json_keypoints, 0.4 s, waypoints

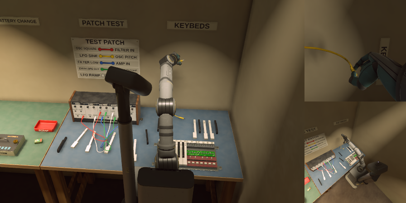R 681 -54 454, 47 -61 -64, 88 25 41, 0, tips 14 30 90, 16 48 93, 6 38 52. Base. Camera -848 -4 1244, 81 6 -58, 8 -100 0
{"arm": {"points": [624.5, 19.4, 529.8, 671.6, -56.9, 449.4, 689.6, -51.8, 457.7], "thumb": [13.6, 30.1, 90.2], "index": [15.6, 47.8, 92.8], "middle": [5.6, 38.4, 52.3]}, "base": [0.0, 0.0, 0.000]}

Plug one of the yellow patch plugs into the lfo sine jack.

{"arm": {"points": [588.5, -21.9, 606.3, 646.7, -102.9, 538.8, 663.0, -97.2, 549.0], "thumb": [17.6, 43.1, 82.1], "index": [18.4, 33.1, 82.2], "middle": [5.6, 38.4, 52.4]}, "base": [0.0, -0.1, 0.000]}
